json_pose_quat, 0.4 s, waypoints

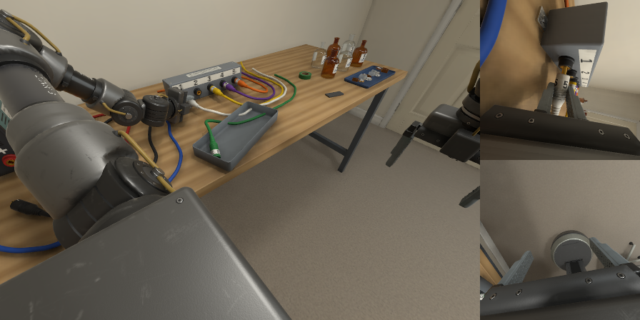R 518 40 952, 0 0 -100, 0 -100 0, 110. L 382 741 857, 77 54 -33, 39 1 92, 24. Camera 101 65 1228, 44 57 -70, 79 -62 0
{"right": {"position": [0.518, 0.040, 0.952], "rotation": [0.000, 1.000, 0.001, 0.000], "gripper": 0.110}, "left": {"position": [0.382, 0.741, 0.857], "rotation": [0.207, 0.454, 0.679, 0.539], "gripper": 0.024}}

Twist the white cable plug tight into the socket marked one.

{"left": {"position": [0.382, 0.749, 0.858], "rotation": [0.202, 0.454, 0.679, 0.540], "gripper": 0.000}}
